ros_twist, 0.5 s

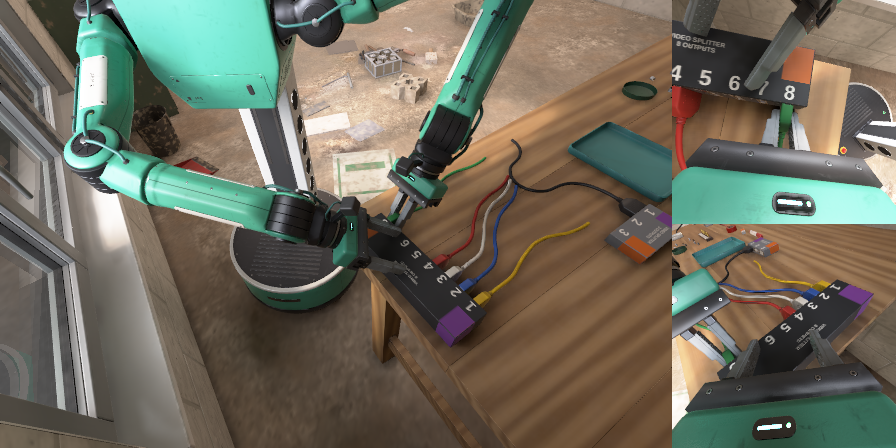R 488 425 60, -9 86 -51, 99 11 0, 74. L 390 426 26, 33 -37 -87, -75 -66 0, 14. Camera 852 408 603, -60 -15 -78, -13 99 -9

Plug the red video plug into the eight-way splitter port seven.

right_twist: {linear: {x: 0.001, y: 0.000, z: 0.000}, angular: {x: 0.00, y: 0.00, z: 0.00}}
right_gripper: {position: 0.074}
left_twist: {linear: {x: -0.005, y: 0.008, z: 0.018}, angular: {x: 0.00, y: 0.00, z: 0.00}}
left_gripper: {position: 0.029}
